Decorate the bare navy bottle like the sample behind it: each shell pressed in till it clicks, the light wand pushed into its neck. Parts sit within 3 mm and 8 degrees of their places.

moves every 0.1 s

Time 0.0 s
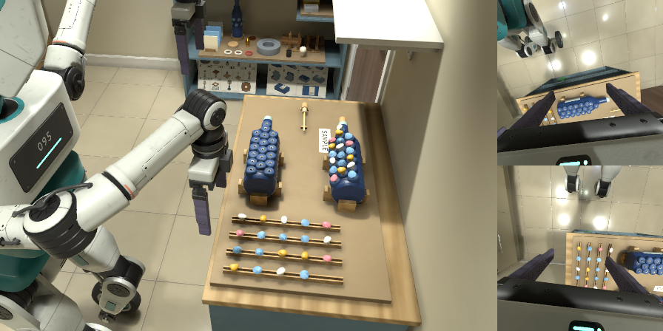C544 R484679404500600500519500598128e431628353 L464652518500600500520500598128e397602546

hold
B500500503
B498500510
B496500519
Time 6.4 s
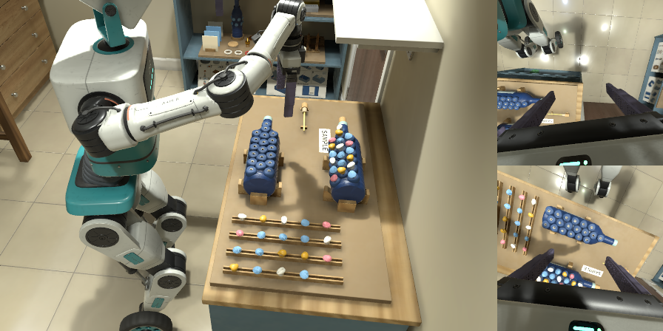C544 R529679506500600500490500599128e493628442 L477652609500600500490500600128e404601616

L499500501 B508500467
B506500475
R499500501 L499500501 B504500484
R499499501 L498500501 B502500492
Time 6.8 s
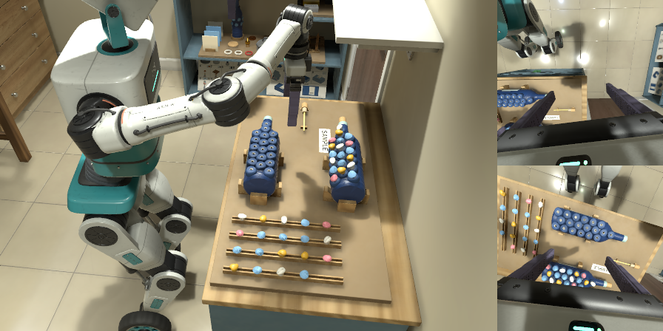C544 R532679495500600500498500600128e492628434 L489652603500600500498500600128e417601616

hold
hold
hold
hold
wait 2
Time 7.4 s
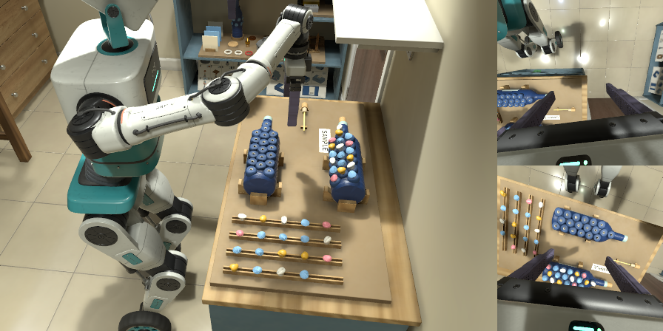C544 R532678495500600500498500600128e491628434 L489652602500600500499500600128e417602616

L499500501500499500500
L498500503499497499500
L498500505498496498500
L497501507497494498500
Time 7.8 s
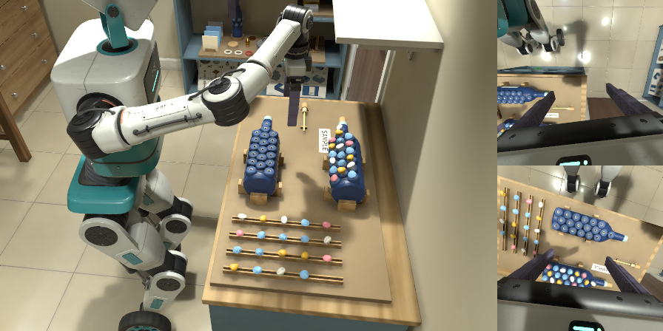C544 R532678495500600500498500600128e491628434 L488652604502600498494502600128e416603617

L496502509497493498500
L496502509497492497500
L496502510495490497500e488510506
L496503510494489497500
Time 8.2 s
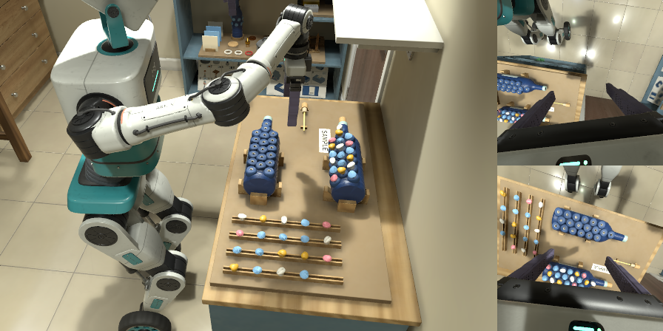C544 R532679495500600500498500600128e491628434 L486653608507599492480510597128e411608620

L496505509494489497500
L496507509493489497500
L497508508492488497500
L499510506491488498500
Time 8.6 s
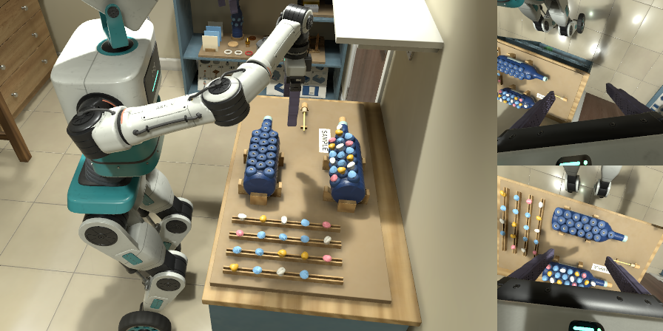C544 R532678495500600500498500600128e491628434 L485656612515597482464522590128e405617624

L501511503491488498500e494523509
L503512500490489498500e497528510
L505512497490490499500e501530510
L509511494490490499500e506529509
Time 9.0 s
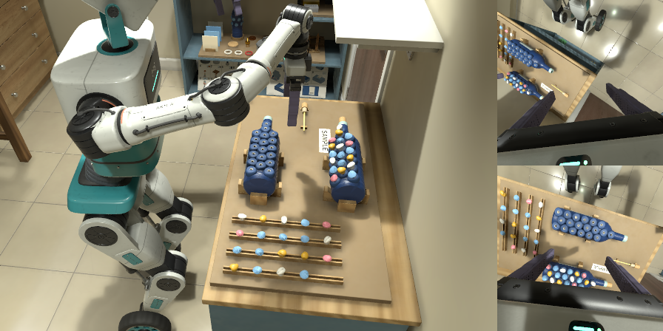C544 R532678495500600500498500600128e491628434 L487662612522593470450537578128e404629629

L512511489489491500500e507527507
L513510485489493500500e512526506
L516507482491494501500e515524505
L518505479492495501500e521522505
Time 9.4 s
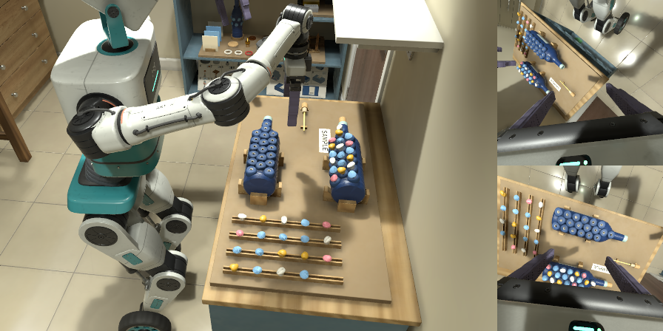C544 R532678495500600500498500600128e491628434 L494666605525587458442548565128e409640632

L518508478492494503500e522519504
L516513479494493507500e523515501
L514518480496493510500e523512500
Re499499500 L513518480498492511500e523506499
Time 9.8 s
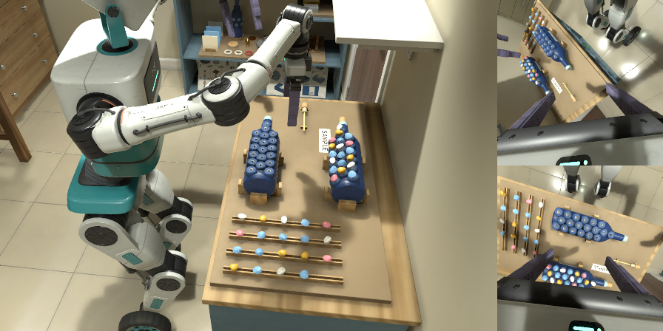C544 R532678495500600500498500600128e491628434 L500671596521586454432547556128e419648632

L512517481500492510500e522503497
Re500501500 L511516481502492511500e523499497
L509516484504492511500e521496495
Re500501500 L508513488506492509500e519493496
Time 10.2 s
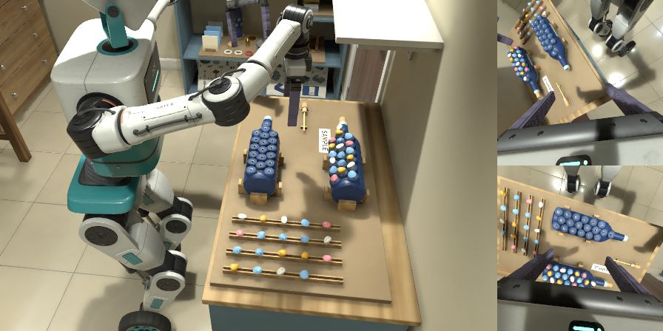C544 R532678495500600500498500600128e491628434 L505679588511591459417531546128e429648631

L506513490507492509500e517491495
L506511493507491508500e516490495
L505510496508491507500e514488495
L504508499508491506500e512486495
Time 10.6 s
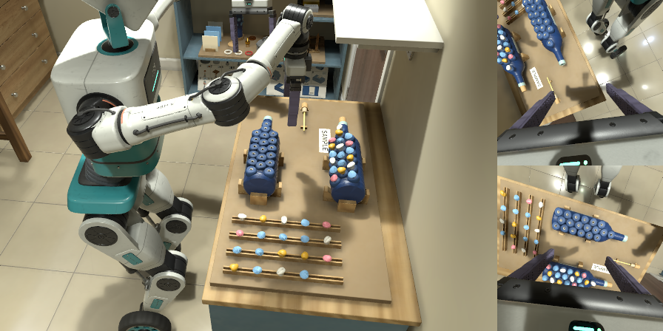C544 R532678495500600500498500600128e491628434 L508683585504596471408515537128e437643629

L503506501509491505500e510486495
L503505503509491504500e509487495
L503503504509492503500e508487495
L502502506508492502500e505487496
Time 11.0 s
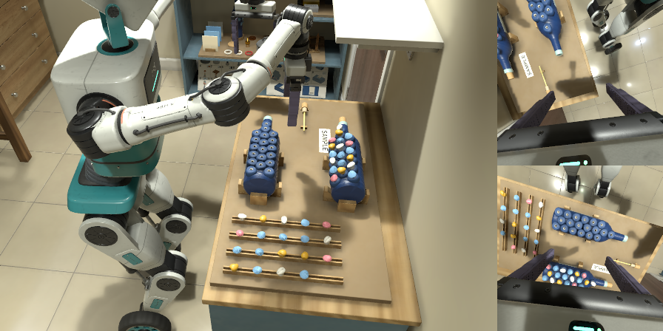C544 R532678495500600500498500600128e491628434 L509685586501599483404506527128e441637627

L501501507508493502500e504488496
L501500507507493501500e503489496
L502500507506494501500e502491497
L501499506505495501500e502491497
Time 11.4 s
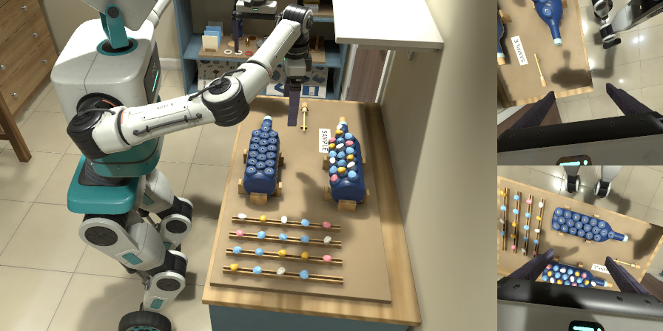C544 R532678495500600500498500600128e491628434 L510685590500600495401501516128e443632625

L500499506505495500500e500492498
L500499505504496500500e500493498
L500500503
L500500501501499500500
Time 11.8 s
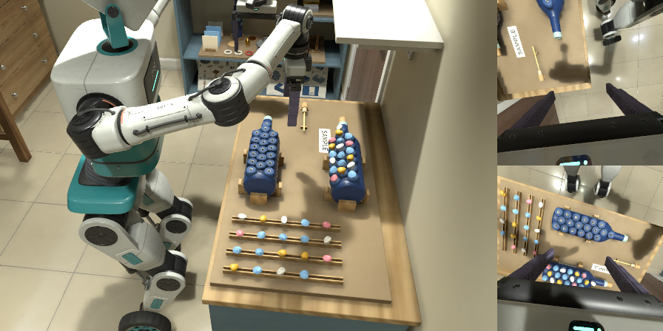C544 R532678495500600500498500600128e491628434 L510685592500600500401500511128e443629624

hold
hold
R499502493500509500460
R499505484500518500460
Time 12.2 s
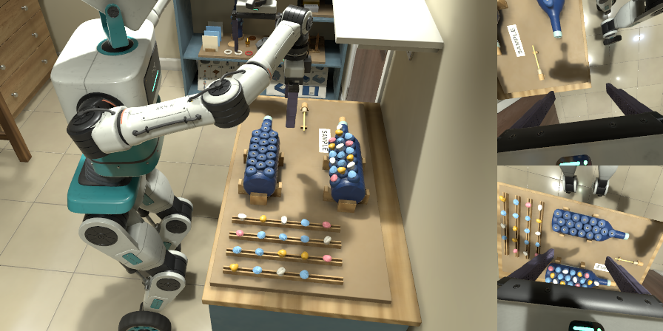C544 R532679493500600500508500600128e491628433 L510685592500600500401500511128e443629624

R498509472500523500460
R497511461500526500500
R496515451500528500460
R496518445500531501460
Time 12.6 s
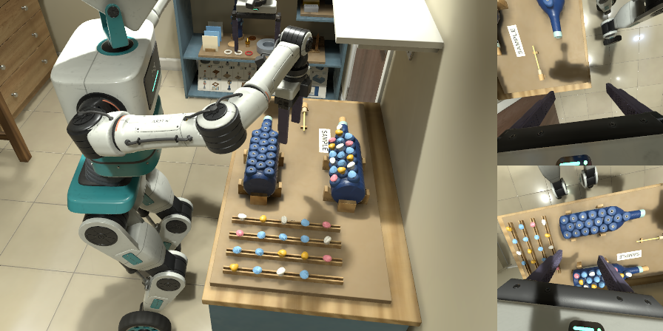C544 R531685474501600500548500588088e490631416 L510685592500600500401500511128e443629624

R496522443500532501460
R496526445500533500460
R495532449500533500460
R496538454500531501467e481514465
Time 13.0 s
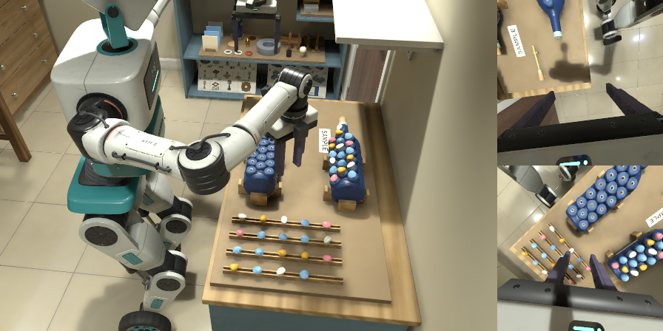C544 R529698450501600500584499554048e482637394 L510685591500600500401500511128e443629624

R497546462500529501500
R498551472500528500500
R499550484500524500500
R500545493500519500500
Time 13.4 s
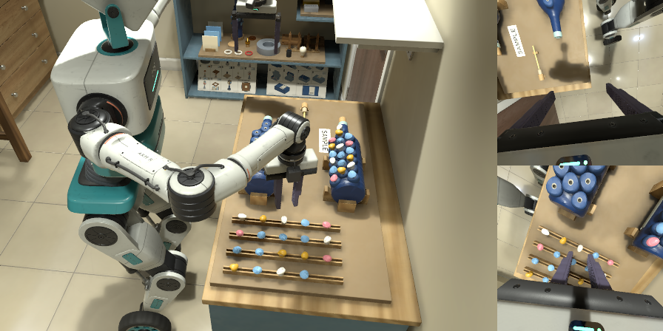C544 R528717440500600500598500520036e477646385 L510685591500600500401500511128e443629624

R500535498499511500500
R500524500
R500514500
R500508500
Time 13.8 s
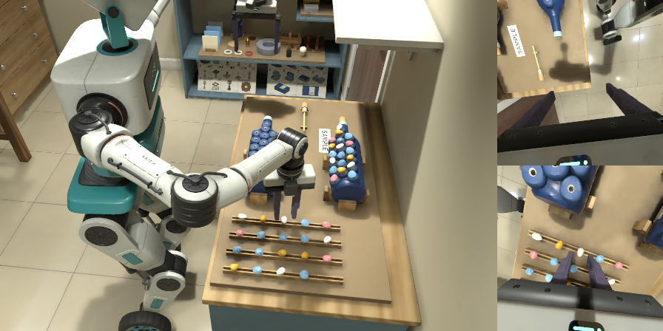C544 R528730439500600500599500510036e477651386 L510685591500600500401500511128e443629624

hold
hold
hold
hold
R500507501
